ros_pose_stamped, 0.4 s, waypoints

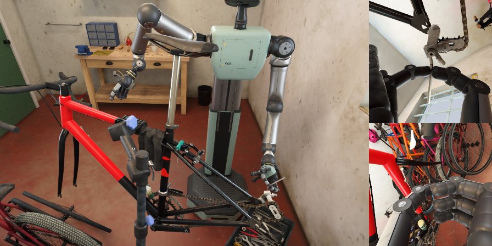R 273 -681 1190, 53 -57 -63, -73 8 -68, 0, tips 0 0 145, 23 11 108, 0 11 108, -23 11 108. L 664 100 977, 92 -29 24, 38 67 -64, 0, tips 0 11 128, 23 -86 142, 0 -7 130, -23 -81 144. Camera 1336 -249 1744, -83 -3 -55, -4 100 1
right_pose: {position: {x: 0.2730, y: -0.6812, z: 1.1904}, orientation: {x: -0.527, y: 0.732, z: -0.429, w: 0.051}}
right_gripper: {position: 0.0000}
right_thumb: {thumb_x: 0.0000, thumb_y: -0.0005, thumb_z: 0.1449}
right_index: {index_x: 0.0230, index_y: 0.0107, index_z: 0.1080}
right_middle: {middle_x: 0.0000, middle_y: 0.0112, middle_z: 0.1082}
right_ring: {ring_x: -0.0230, ring_y: 0.0106, ring_z: 0.1080}
left_pose: {position: {x: 0.6645, y: 0.1000, z: 0.9774}, orientation: {x: -0.127, y: 0.602, z: -0.388, w: 0.686}}
left_gripper: {position: 0.0000}
left_thumb: {thumb_x: 0.0000, thumb_y: 0.0108, thumb_z: 0.1282}
left_index: {index_x: 0.0230, index_y: -0.0862, index_z: 0.1417}
left_middle: {middle_x: 0.0000, middle_y: -0.0066, middle_z: 0.1300}
left_ring: {ring_x: -0.0230, ring_y: -0.0814, ring_z: 0.1440}

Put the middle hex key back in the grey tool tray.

right_pose: {position: {x: 0.2722, y: -0.6809, z: 1.1907}, orientation: {x: -0.527, y: 0.731, z: -0.429, w: 0.050}}
right_thumb: {thumb_x: 0.0000, thumb_y: -0.0001, thumb_z: 0.1447}
right_index: {index_x: 0.0230, index_y: 0.0103, index_z: 0.1085}
right_middle: {middle_x: 0.0000, middle_y: 0.0111, middle_z: 0.1080}
right_ring: {ring_x: -0.0230, ring_y: 0.0103, ring_z: 0.1085}
left_pose: {position: {x: 0.6163, y: 0.1153, z: 0.9655}, orientation: {x: -0.127, y: 0.601, z: -0.389, w: 0.687}}
left_thumb: {thumb_x: 0.0000, thumb_y: 0.0063, thumb_z: 0.1250}
left_index: {index_x: 0.0230, index_y: -0.0861, index_z: 0.1418}
left_middle: {middle_x: 0.0000, middle_y: 0.0021, middle_z: 0.1248}
left_ring: {ring_x: -0.0230, ring_y: -0.0817, ring_z: 0.1438}
